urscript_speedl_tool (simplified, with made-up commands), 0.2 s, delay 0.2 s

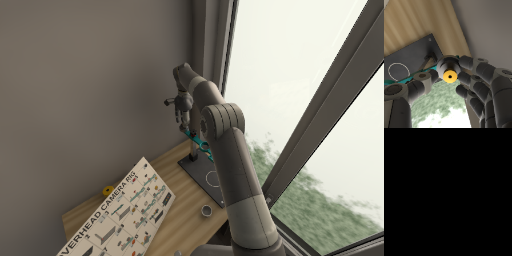R -47 557 706, -3 100 0, -23 -1 97, 34, tips 0 -29 176, 30 27 178, 0 28 178, -30 27 178. Base. Camera 831, 0 65 76, 100 0 0

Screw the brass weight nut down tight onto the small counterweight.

speedl(in_tool([-0.006, 0.000, -0.001, 0.02, 0.00, -1.92]), a=5)
rq_move(197)
set_thumb([0.000, 0.000, 0.000])
set_index([0.000, 0.000, 0.000])
set_middle([0.000, 0.000, 0.000])
set_ring([0.000, 0.000, 0.000])
set_base([0.000, 0.000, 0.00])
